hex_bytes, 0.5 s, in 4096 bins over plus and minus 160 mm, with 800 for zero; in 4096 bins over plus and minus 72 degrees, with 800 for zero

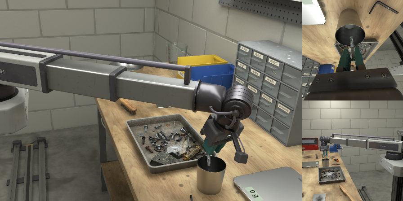R 184 480 759, -19 92 36, -88 0 -48, 15. Base. Camera 621, 1 41 91, 100 -2 0

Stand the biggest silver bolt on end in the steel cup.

901800A427FA7F9803DD9800800800
